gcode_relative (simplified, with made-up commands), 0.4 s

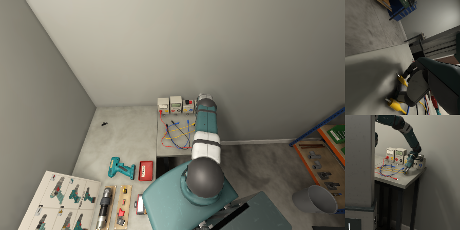R 427 -290 -2, 5 37 -93, -97 24 5, 10, tips 17 29 106, 18 65 107, 7 44 74. Base. Camera 6 138 950, 53 -28 -80, -47 -88 0

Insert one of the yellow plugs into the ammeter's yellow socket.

G91 G1 X0.0 Y0.0 Z0.0 A0.0 B0.0 C0.0 S4.1
M100 (thumb) -0.7 3.7 0.6
M100 (index) 0.0 -3.9 1.1
